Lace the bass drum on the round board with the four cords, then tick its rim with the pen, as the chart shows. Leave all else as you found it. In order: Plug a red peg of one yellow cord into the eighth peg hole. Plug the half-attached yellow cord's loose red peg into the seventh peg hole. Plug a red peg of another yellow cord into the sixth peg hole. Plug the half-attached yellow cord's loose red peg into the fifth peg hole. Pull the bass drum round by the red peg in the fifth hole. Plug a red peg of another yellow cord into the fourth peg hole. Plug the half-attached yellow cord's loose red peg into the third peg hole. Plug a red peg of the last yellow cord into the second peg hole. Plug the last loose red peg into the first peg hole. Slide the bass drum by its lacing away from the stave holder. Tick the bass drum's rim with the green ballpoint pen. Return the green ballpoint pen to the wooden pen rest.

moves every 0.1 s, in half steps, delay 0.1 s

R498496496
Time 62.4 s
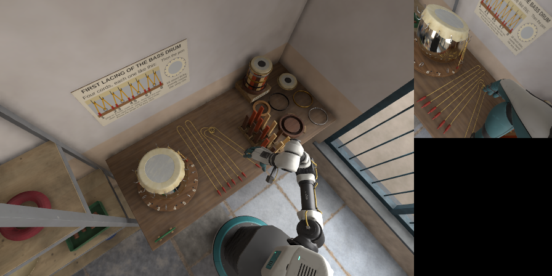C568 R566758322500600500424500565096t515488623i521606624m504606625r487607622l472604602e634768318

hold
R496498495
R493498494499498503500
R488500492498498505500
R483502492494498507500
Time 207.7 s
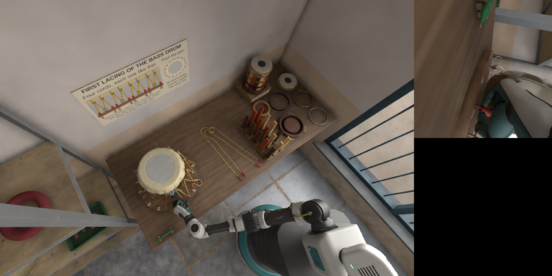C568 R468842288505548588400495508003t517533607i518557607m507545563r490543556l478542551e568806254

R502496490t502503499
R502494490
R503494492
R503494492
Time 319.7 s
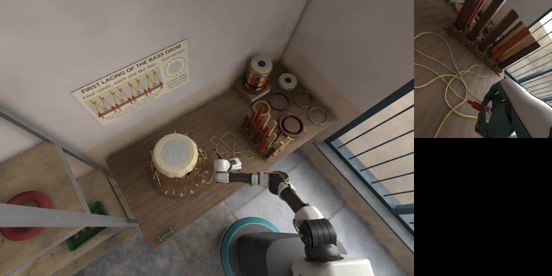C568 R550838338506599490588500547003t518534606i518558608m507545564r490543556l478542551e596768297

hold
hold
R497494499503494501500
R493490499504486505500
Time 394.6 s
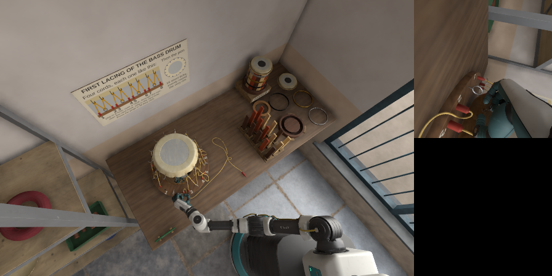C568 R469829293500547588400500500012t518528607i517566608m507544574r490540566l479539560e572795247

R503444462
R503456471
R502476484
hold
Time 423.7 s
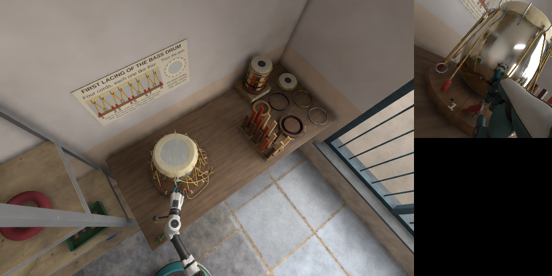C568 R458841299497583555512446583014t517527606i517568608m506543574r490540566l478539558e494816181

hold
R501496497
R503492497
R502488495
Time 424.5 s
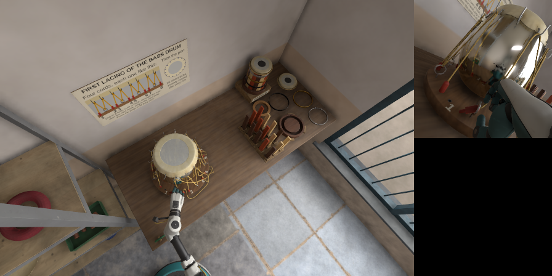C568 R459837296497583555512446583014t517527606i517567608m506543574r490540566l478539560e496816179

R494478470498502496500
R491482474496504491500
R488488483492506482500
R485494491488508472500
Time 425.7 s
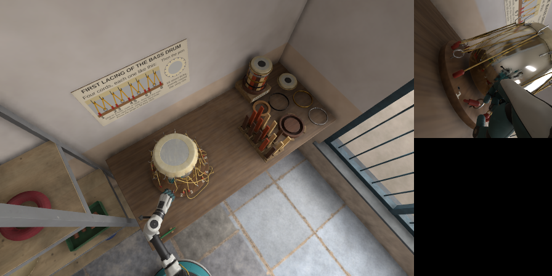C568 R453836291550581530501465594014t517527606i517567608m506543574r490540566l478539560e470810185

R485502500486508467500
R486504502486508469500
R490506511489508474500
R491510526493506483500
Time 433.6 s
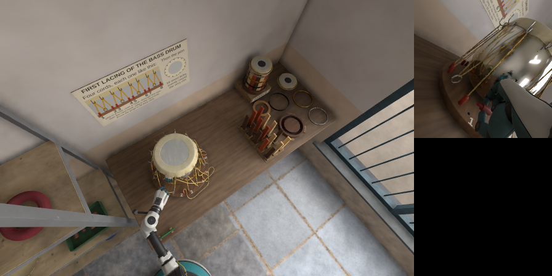C568 R441835296518589542520455587002t518534606i519557607m507545563r490543556l478541551e469810185

R492496451489506500500
R501504456478510501500
R510512467470514500500
R514516477465516500500
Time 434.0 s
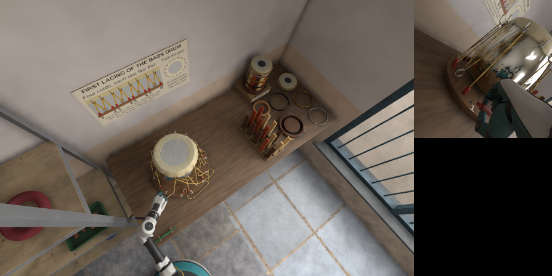C568 R441835287519593531525464590002t518534606i519557607m507545563r490543556l478541551e466810182

R514518477464516498500
R514516477462518499500
R516516476464516498500
R514514481471514499500
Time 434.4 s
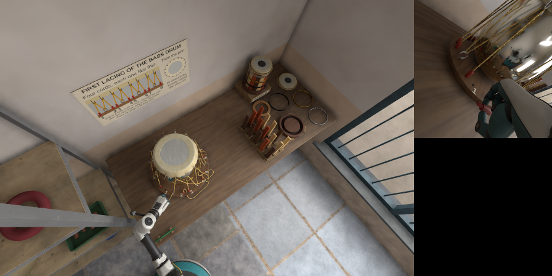C568 R444840282522598504536488593002t517534606i519557607m507545563r490543556l478541551e463806188

R511510484478510499500
hold
R500498496496502500500
hold
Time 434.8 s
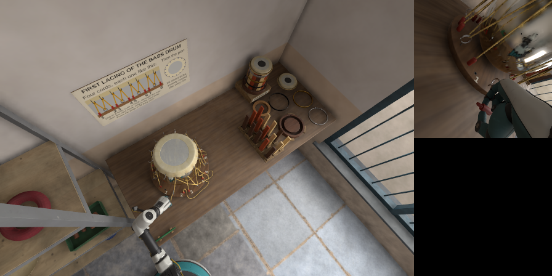C568 R446842279522597490541500591002t517534606i519557607m507545563r490543556l478541551e463804190

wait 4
R500496500
hold
hold
hold
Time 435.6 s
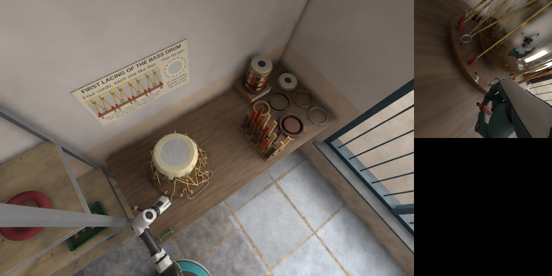C568 R446843279522597490541500591002t517534606i519557607m507545563r490543556l478541551e463803191

R498508496
R498522496t502508497
R498532496
R499530498
R501526497
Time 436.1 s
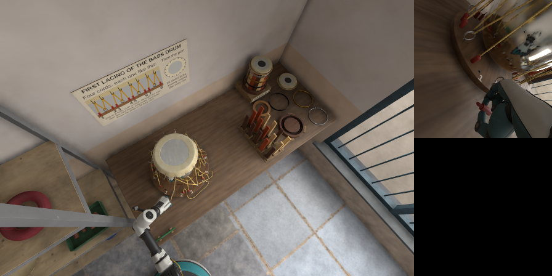C568 R445848279522597490541500591002t518534606i519557607m507545563r490543556l478541551e463804190

R501518497
R501512497
R499506498
hold
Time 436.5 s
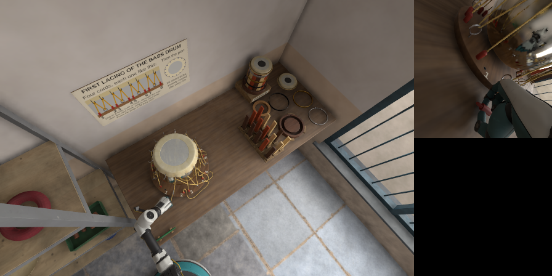C568 R446852279522597490541500591002t518534606i519557607m507545563r490543556l478541551e463804190

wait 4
Rt500504498i501496498
Rt500499500i500500501
Rt500497500i500502500
Rt500495502i499504500
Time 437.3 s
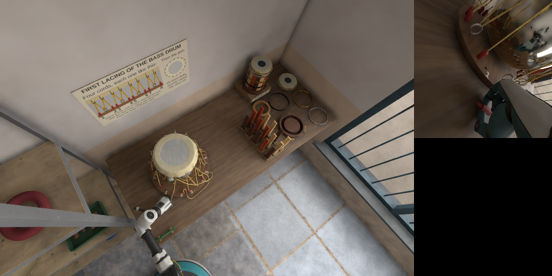C568 R445852279522597490541500591003t518533606i519558608m507545563r490543556l478541551e463804190

Rt500492500i499509500m500499503r500499502l500499502
Rt499493500i499510500m500499506r500499504l501497503
Ri499508500r500497505l500498505
Rt499500500i499505500m500500506r500499506
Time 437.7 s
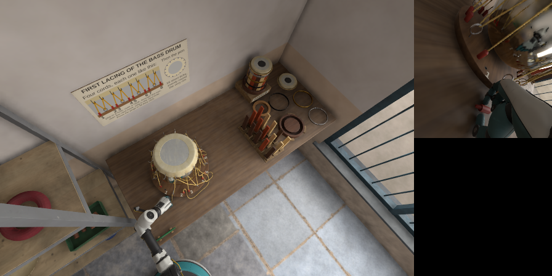C568 R445852279522597490541500591015t518525606i518566607m507544567r490542559l479539554e463804190

R499494498t499502500m500500506r500500504l500500502
R499488498r500501504l501500502
R501476497501500502500i500499501m500500503r500500502
R500462496502500504500i500498501r500500502l501500502
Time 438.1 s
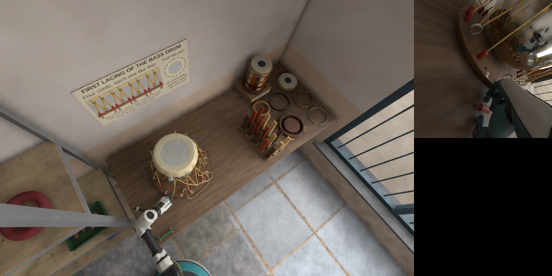C568 R445851279522597490541500591016t517526606i517570607m507544573r490541564l479539557e463804190

R502460495504498509500i500497500r500499501l500500502
R502470495508498518500
R504482494512496528500
R506488493512496534500
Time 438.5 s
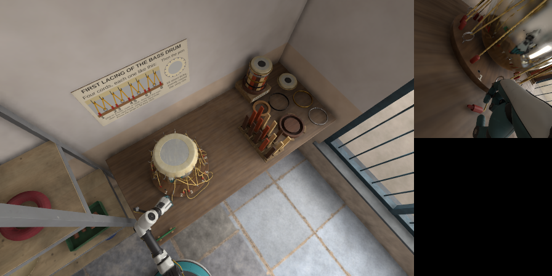C568 R445845279513599494540500592014t517527606i517567608m507544574r490540566l478539559e468808187

R506492493513496536500
R506494493514496538500
R506494493515494535500
R503494492515494535500
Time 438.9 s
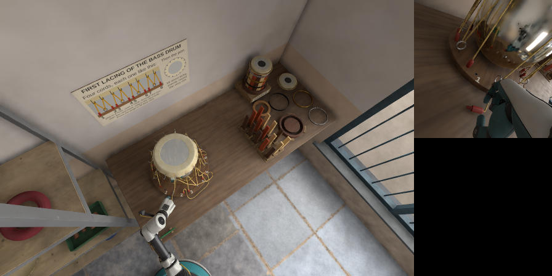C568 R446844278488599503537501593014t517527606i517567608m507544574r490540566l478539559e479814182

R503496492514496538500
R506496493514496538500
R506496493513494536500
R504496494513494536500
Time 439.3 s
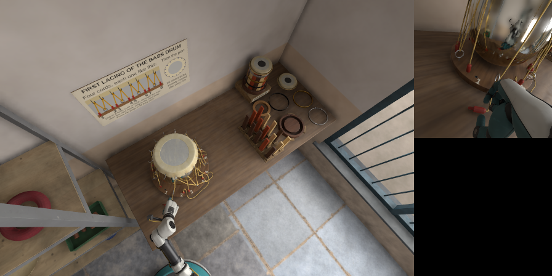C568 R446844277463592512533501594014t517527606i517567608m507544574r490540566l478539559e492817176

R504498494512496532500
R502496495510498524500
R500496496507498517500
hold
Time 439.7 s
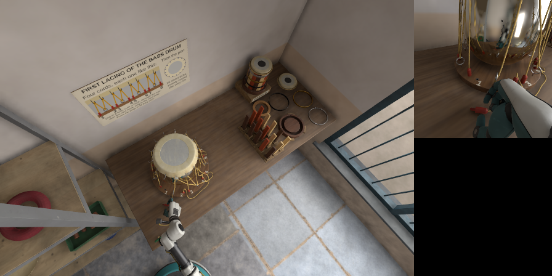C568 R446843277446582518531500595014t517527606i517567608m507544574r490540566l478539559e501818173

R501498497
hold
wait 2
R500500500500496500500
R502504504500490500500
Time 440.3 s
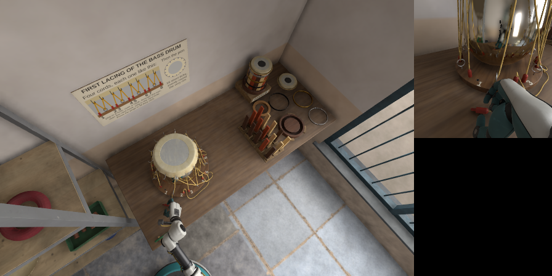C568 R446844277444581518530500595014t517527606i517567608m507544574r490540566l478539559e502818173

R502506506500488500500
R502506506500488500500
R501506506500488500500
R501506506502488499500
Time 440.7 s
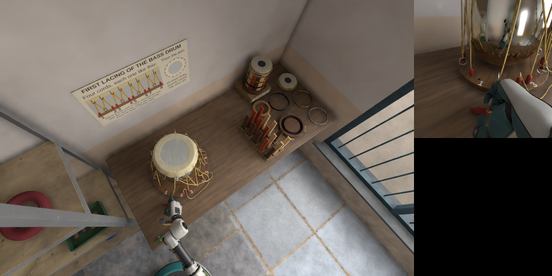C568 R446846278442581513522500598014t517527606i517567608m507544574r490540566l478539559e504817176

R502506504502490499500
R502508504500490500500
R502508504499490498500
R501508502
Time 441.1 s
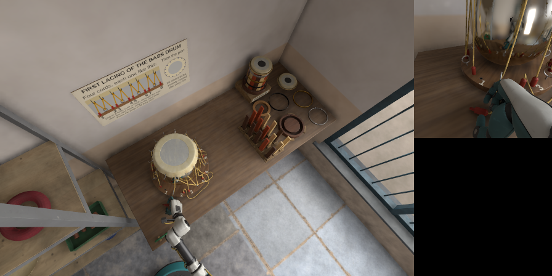C568 R446848279442581508514500599014t517527606i517567608m507544574r490540566l478539559e506816178

R500508500500496500500
R499508498
R501506497
R499508498
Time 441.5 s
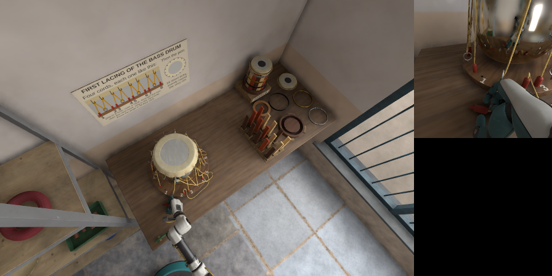C568 R446850280442581507512500599014t517527606i517567608m507544574r490540566l478539559e506816178

R499508498
R499506498
R501504497
R500506496r500500501
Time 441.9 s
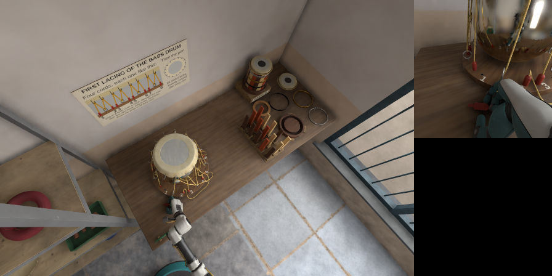C568 R446852280442581507512500599014t517527606i517567608m507544574r490540566l479539559e505816178

hold
hold
hold
Rt501505500i501495500
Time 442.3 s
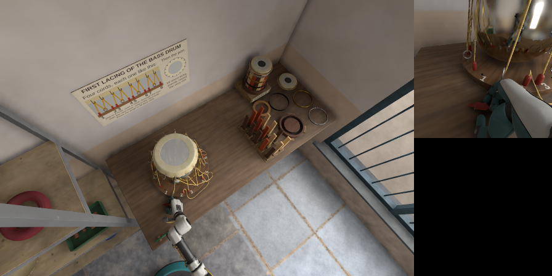C568 R446852280442581507512499599014t517527606i517567608m507544574r490540566l479539559e505816178

hold
Ri501495500
Rt500502500i500495500
Ri500495500
